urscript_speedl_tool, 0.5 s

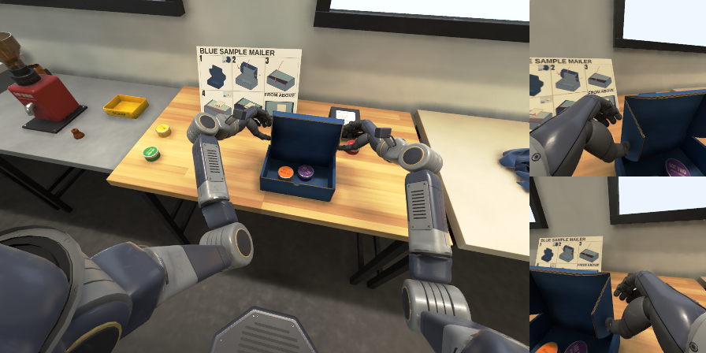R 246 471 518, -61 70 38, 26 -28 92, 42, tips 15 17 124, 21 74 125, 4 74 125, -12 75 121, -27 77 109. L 12 471 567, 71 69 10, -14 28 -95, 42, tips 15 -17 124, 21 -74 126, 4 -74 125, -13 -75 121, -28 -77 109. Base. Camera 1429, 0 79 62, 100 0 0

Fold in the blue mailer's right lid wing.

speedl(in_tool([0.021, 0.003, 0.019, 0.40, 0.05, -0.52]), a=5) # right
rq_move(149) # right
set_thumb([0.001, 0.004, 0.000]) # right
set_index([0.000, 0.000, 0.000]) # right
set_middle([0.000, 0.000, 0.000]) # right
set_ring([0.000, 0.000, 0.000]) # right
set_little([0.000, 0.000, 0.000]) # right
speedl(in_tool([0.021, -0.004, 0.017, -0.38, 0.04, 0.53]), a=5) # left
rq_move(151) # left
set_thumb([0.000, -0.002, -0.002]) # left
set_index([0.000, 0.000, 0.000]) # left
set_middle([0.000, 0.000, 0.000]) # left
set_ring([0.000, 0.000, 0.000]) # left
set_little([0.000, 0.000, 0.000]) # left
set_base([0.000, 0.000, 0.000])
